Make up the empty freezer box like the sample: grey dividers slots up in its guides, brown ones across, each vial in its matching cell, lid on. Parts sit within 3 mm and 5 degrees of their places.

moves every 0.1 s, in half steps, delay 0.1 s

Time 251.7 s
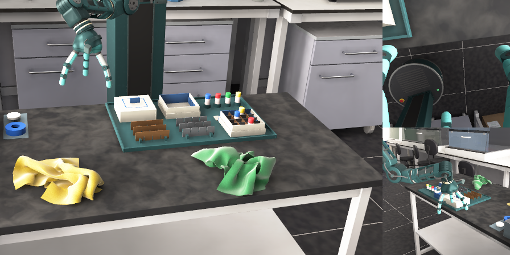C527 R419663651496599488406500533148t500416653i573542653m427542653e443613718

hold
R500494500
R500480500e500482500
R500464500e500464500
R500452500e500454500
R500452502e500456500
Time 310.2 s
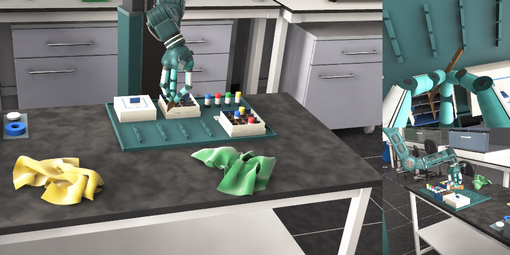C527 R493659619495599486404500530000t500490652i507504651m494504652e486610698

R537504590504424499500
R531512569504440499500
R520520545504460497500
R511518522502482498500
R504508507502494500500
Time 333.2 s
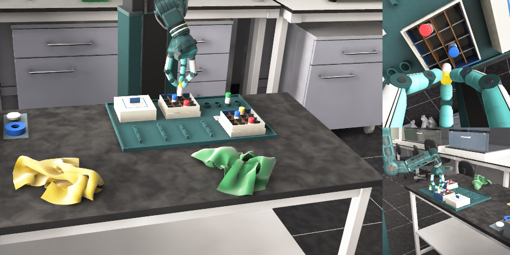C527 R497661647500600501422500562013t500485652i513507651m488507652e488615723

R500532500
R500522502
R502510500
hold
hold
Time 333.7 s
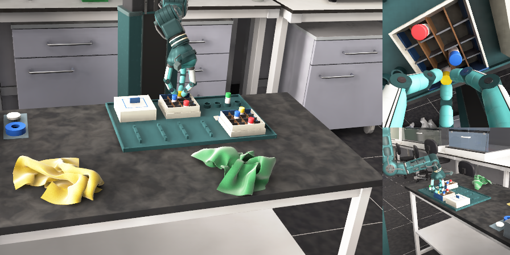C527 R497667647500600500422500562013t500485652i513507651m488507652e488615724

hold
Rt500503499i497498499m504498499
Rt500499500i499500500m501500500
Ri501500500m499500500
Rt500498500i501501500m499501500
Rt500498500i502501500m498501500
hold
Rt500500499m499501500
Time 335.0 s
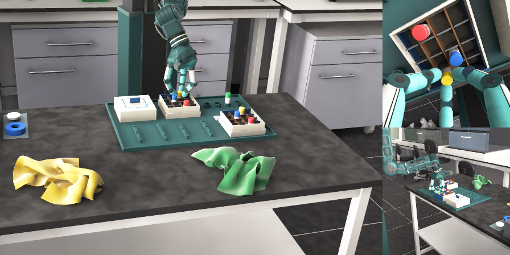C527 R497667647500600500422500562018t500483652i515509652m485509652e488615724

R500488500
R500466500
R488452492500506500500i499499500m502499500
R468454482500516500500t500504498i494497497m506497497
R442468469502528500500t500501500i499499500m501499500
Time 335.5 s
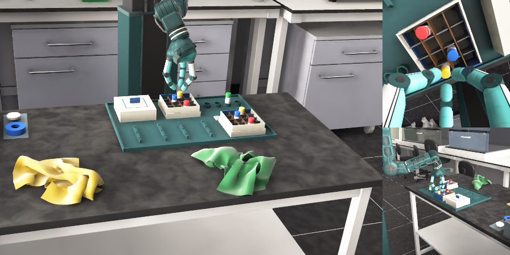C527 R495659645500600499425500566015t500484651i514508651m487508652e488615722

R424484457502538500500t500499501i501501501m498501501
R412496449500542500500
R407500446500544500500
R409500447500544502500
R410500449500544502500
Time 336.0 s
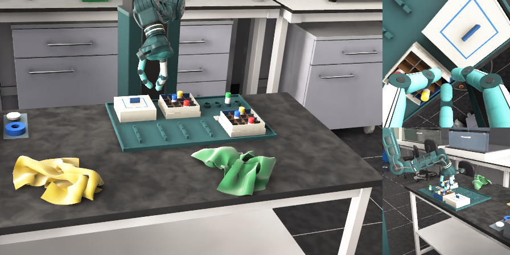C527 R473657633501600501453500588018t500483652i515509652m485509652e484613710

R428508460498536502500
R454520475498524502500
R479524488
hold
R500504500498500500500
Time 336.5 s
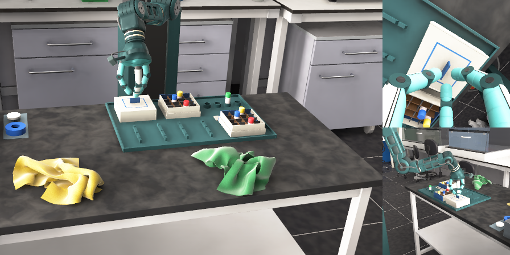C527 R462661627500600500470500595018t500483652i515509652m485509652e480612705

hold
hold
R500514500
R500526500t500503500i498499500m502499500
R500528502t500505500i496498500m504498500
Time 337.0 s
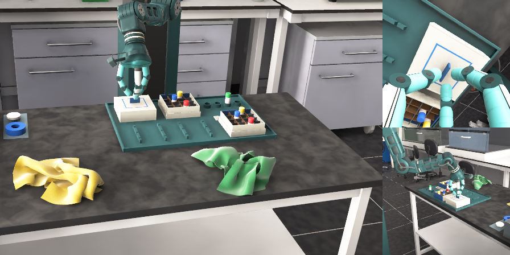C527 R462664627500600500470500596017t500483652i515509652m485509652e480612705

R500518500
R500510500t500505500i496498500m504497500
Rt500505500i496498500m504497500
Rt500499500i501500500m505497500
Rt500499500i501500500m505497500
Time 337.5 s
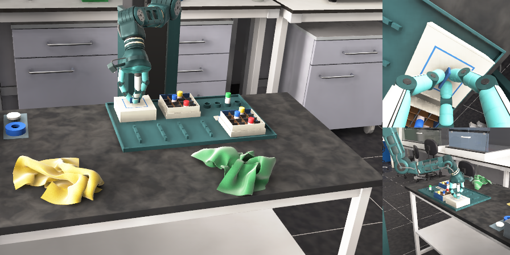C527 R462666627500600500470500596008t500488653i511506653m489506653e481612705

Rm506496499
Rt500505498i495497498m506497497
Rt500512495i487493493m512493492
Rt500517491i481489488m518489486
R500496500t500518490i483490488m519489485
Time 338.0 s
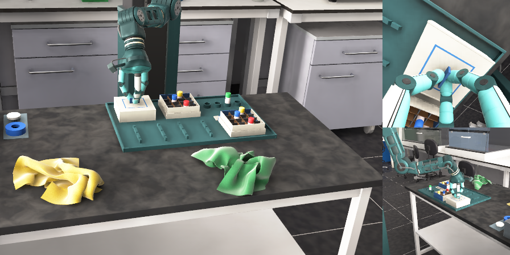C527 R462666627500600500470500595002t500488653i508504651m493504653e481612706

R500482500i485491489m518489486
R500466500i485491490m517489487
R500454500i486491490
R502448502
R513448505
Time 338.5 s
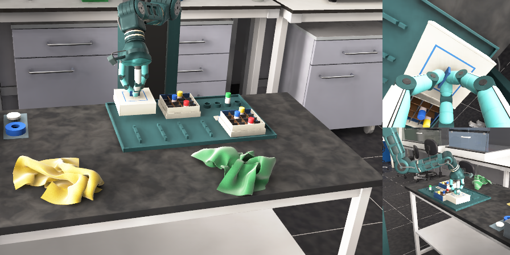C527 R462658627500600499470501596001t500489653i507504650m494503652e480612705

R531452514m516489487
R557470527m516489487
R577488537i486491490m516489487
R589500543502502500500i486491491m516489488
R591500542i486491491m516488488
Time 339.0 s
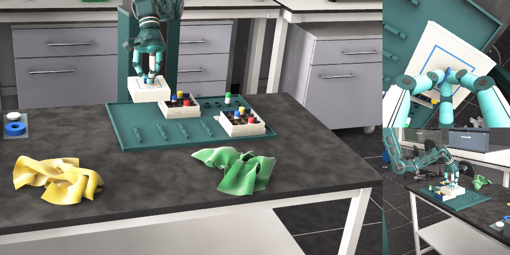C527 R474651633500600500470500596001t500489653i507504650m494503652e484613710

R589500543i486491491m516488488
R580502539i486491490m516488488
R559506529t500518490i487491490m515488488
R539510518i487491490m515488488
R518508508i487491491m515488489
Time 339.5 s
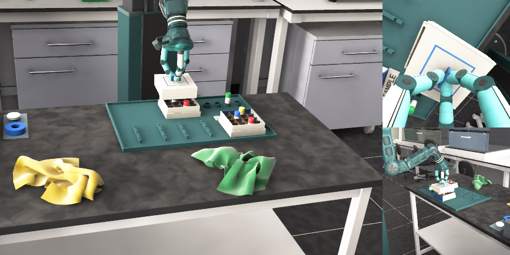C527 R494652643500600500471500596001t500489653i507504650m494504652e488615722

Ri487490491m515488489
Ri487490491m515487489
Ri487490490m515487488
R500500498i487490490m515487488
R502500491496500499500i487490490m515487488
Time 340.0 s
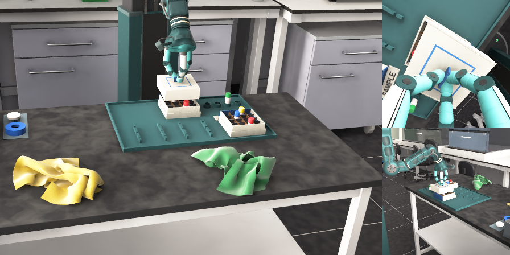C527 R495653643500600500471500596001t500489653i507504650m494504652e488615723

R505502485493498497500i487490491m514487488
R508502480493498497500t499518489i487490491m514487488
R508504480493498497500i487490491m514487488
R505514487i487490491m514486489
R501522496i487490491m514486489
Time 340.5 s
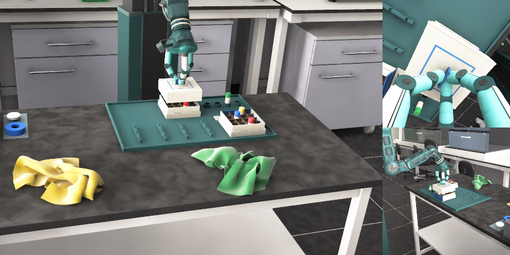C527 R497654638502600495470505595001t500489652i507504650m494504652e488615722

R500526500i488490491m514486489
R500522500i488490491m514486488
R500522500i488490491m514486488
R500520500i488490491m513486488
R500520500t499519489i488490491m513486489
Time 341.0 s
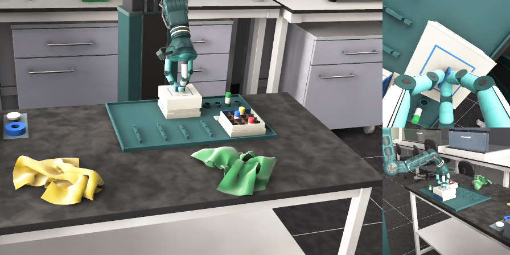C527 R497660638502600495470505595001t500489652i507504650m494504652e488615723

R500516500t499519489i488490491m513486489
R500510500t499519489i488490491m513486489
Rt499519489i488490492m513486489
Rt499519489i488490492m513486489
Rt499519489i489490492m513486489
Rt499515492i491492494m511490492
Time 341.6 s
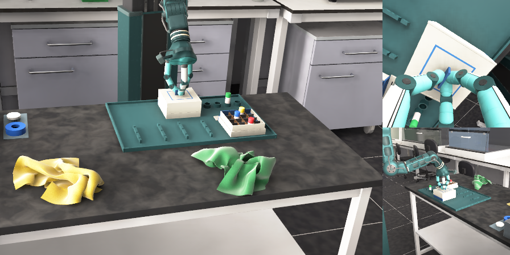C527 R497662638502600495470506595002t500488653i507504651m493504652e488615723

Rt500505498i497497498m503496498
Rt500499500i501500500m499500500
Rt500499500i501501500m499501500
Rt500499500i502501500m499501500
Rt500498500i502501500m498501500
R500502500t500497499i503502500m497502500
Ri503502500
Rt500499499i502501500m497502500
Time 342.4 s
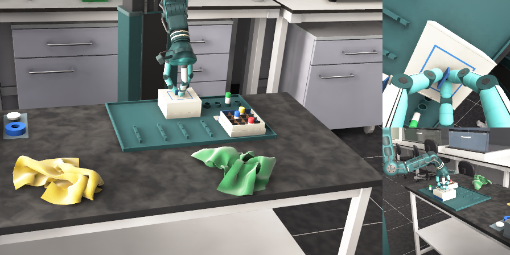C527 R497663638502600495470505595009t500484652i510506651m491505652e488615724

Rt500501500i500500501
Ri499500500
Rm500500501
Rm501500500
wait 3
R500496500i501500500m499501500
R500478500
R500458500t500498500i503502501m496502500
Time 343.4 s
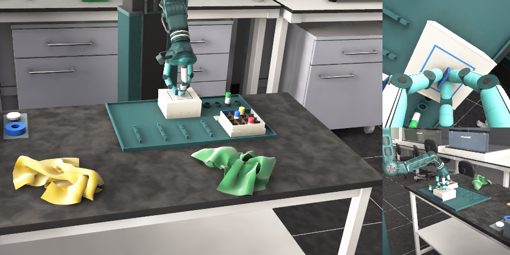C527 R497662638502600495470505595010t500485652i510506651m489506652e488615724

R501444496492498502500t500492500i509505501m491505500
R502440489482496502500t500487500i514508501m487508500
R503440483467492501500t500487500i513508501m487507501
R501442477457490499500
R501446475449488500500
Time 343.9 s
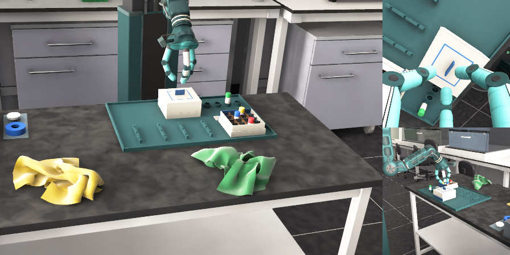C527 R497647635502598479466521592039t500471652i524514652m476514652e488615728

R503448475449488500500
R503454477455490499500
R502464481463492500500
R500480490480496500500
R499494496492498500500
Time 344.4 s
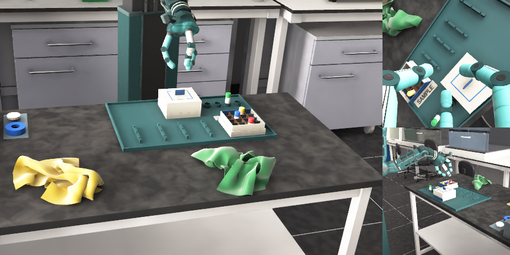C527 R498635629505583444459553574045t500469652i526515652m474515653e489614738

R500500498
hold
hold
hold
hold
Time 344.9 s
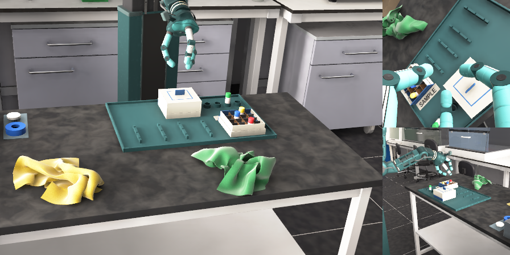C527 R498635628506582443459554573045t500469652i526515652m474515653e489614738

hold
hold
hold
hold
hold
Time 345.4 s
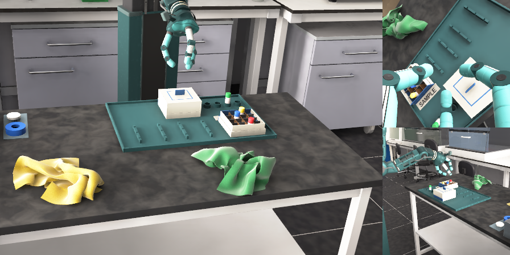C527 R498635628506582443459554573045t500469652i526515652m474515653e489614738

done
